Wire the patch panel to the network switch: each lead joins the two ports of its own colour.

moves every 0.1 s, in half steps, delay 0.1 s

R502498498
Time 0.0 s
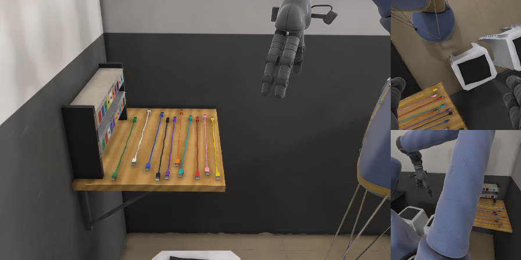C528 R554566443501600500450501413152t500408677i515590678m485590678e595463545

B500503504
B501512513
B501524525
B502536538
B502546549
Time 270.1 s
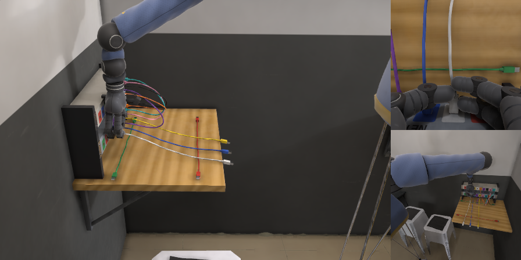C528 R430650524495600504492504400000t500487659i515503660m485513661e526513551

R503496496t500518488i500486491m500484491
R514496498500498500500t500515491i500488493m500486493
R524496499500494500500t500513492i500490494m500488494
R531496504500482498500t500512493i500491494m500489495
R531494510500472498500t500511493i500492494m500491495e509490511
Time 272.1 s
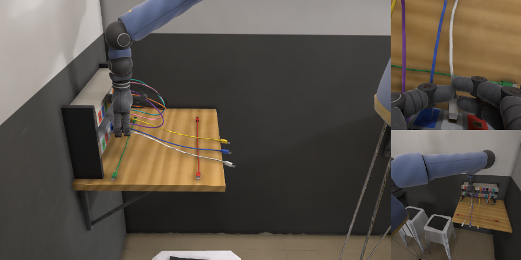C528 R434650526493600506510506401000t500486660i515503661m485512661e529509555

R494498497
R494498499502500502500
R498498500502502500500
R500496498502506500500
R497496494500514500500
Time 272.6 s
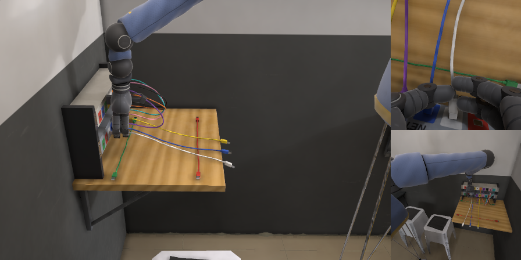C528 R433650526492599509510510401000t500486660i515503661m485512661e528510553

R495496491500518500500
R495496489500516500500
R495496491500512500500
Rt500506496i500496497m500495497
Rt500507496m500494497
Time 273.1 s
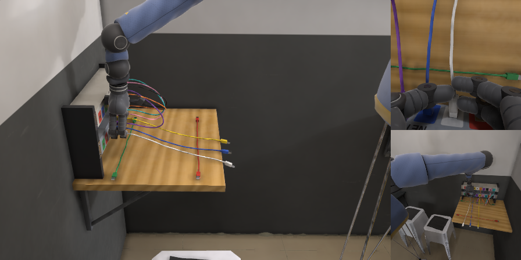C528 R432650525493599510497510401000t500486660i515503661m485512661e526511551

R498494496i500495497
Rt500508495i500494496m500493496
R498494496504498501500
R498496496512496501500
R495496495508498501500
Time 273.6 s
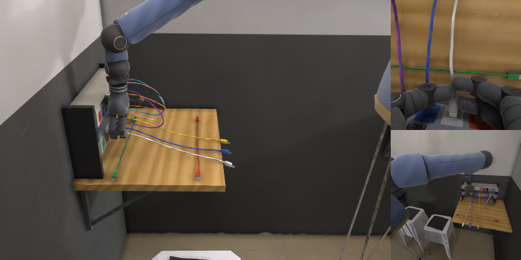C528 R432650525493599514498513401000t500486660i515503661m485512661e525511550

R495494495492506501500
R500494496484508500500m500493497
R500494500494500501500
R500496500502494500500
hold
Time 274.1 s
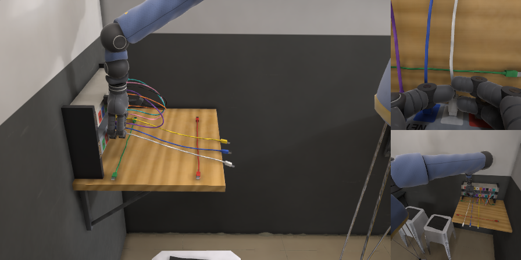C528 R431650525493599510497509400000t500486660i515503661m485512661e526512551

hold
R498496496500498502500
R494496497t500513492i500491494m500489495
R488496497500500504500t500519487i500486490m500485491
R479496496501500506500t500520486i500485489m500483490
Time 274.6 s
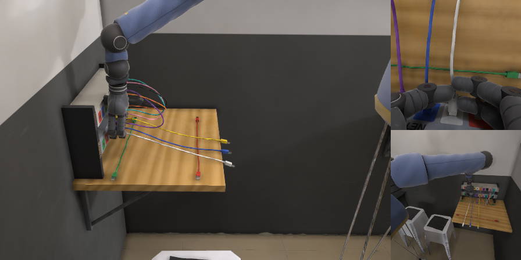C528 R431650525492599510497510401000t500486660i515503660m485512661e526512551

R473498497501498510500e493504493
R467498496499498512500e491506493
R469498496499504508500
R473496495499508504500
R481496494500504498500
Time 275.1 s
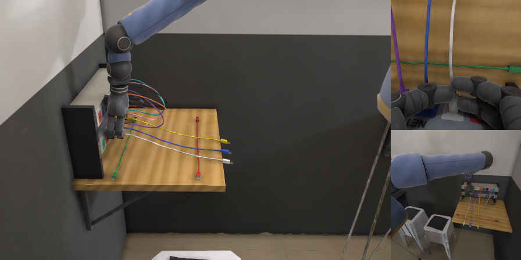C528 R429650525487598511494510401000t500487659i515502660m485513661e527512552

R491496495499500494500
R497494494499500494500
R501494494499500494500
R505494493
R507494493500498496500
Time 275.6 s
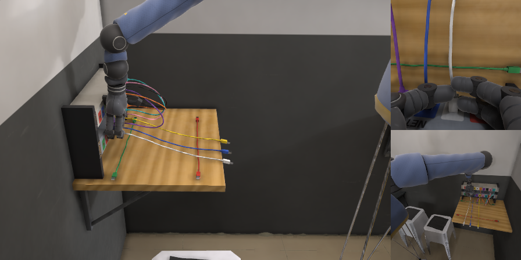C528 R429650524491599511494510401000t500487659i515502660m485512661e526512551

hold
hold
R501494494
R498496496i500486490
Rt500513490i500493493m500489493
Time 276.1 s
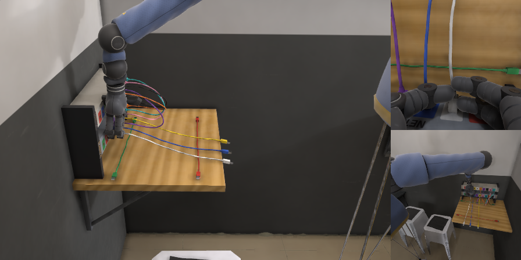C528 R430650524493599510495510401000t500487660i515502660m485512661e525511550

R498496496t500500497i500508498m500501497
Rt500491499i500518500m500509499
Rt500489500i500519501m500510500
Rt500489501m500509501
R502494498t500492501i500506500m500504500
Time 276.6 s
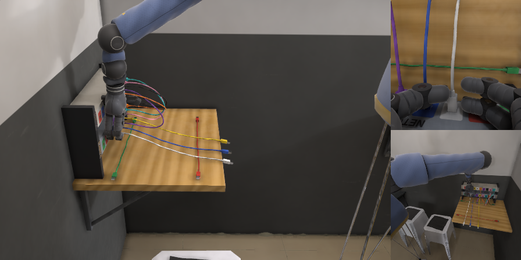C528 R429650524492599510495510401021t500477659i515520660m485521660e525512550

Rt500499500m500501500
Rt500502500
hold
hold
R510478497
R522458497500494500500
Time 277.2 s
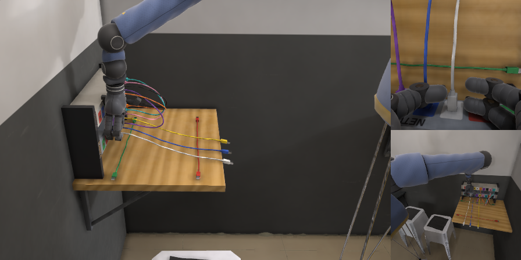C528 R430649524492599510495510401023t500477659i515522660m485522660e526511551

R542442497498472498500e530464535
R562440496498448496500
R572448497498428496500
R578460496497416494500e554464548
R578466494497412492500e549466540
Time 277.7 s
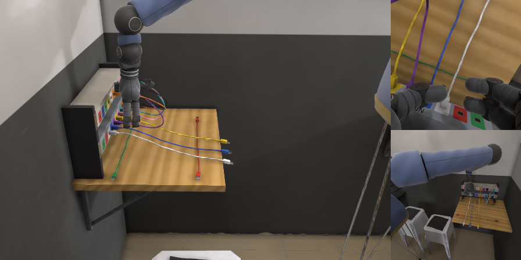C528 R443637524490599505537509407023t500477659i515522660m485522660e536502561

R576466495499412490500e545476535
R578468494499410490500e549496536
R578470494501410492500
R580476494501412494500
R584482492503412494500e542500527
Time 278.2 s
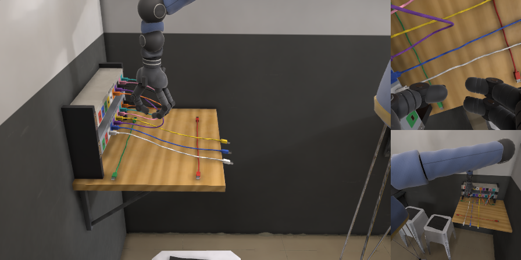C528 R465628523495600499596505472023t500477659i515522660m485522660e553494574

R588494491505412495500e546514531
R588504493506412497500
R588516493506414501500e554528532
R592528493506414503500e565536536
R596542494507416505500
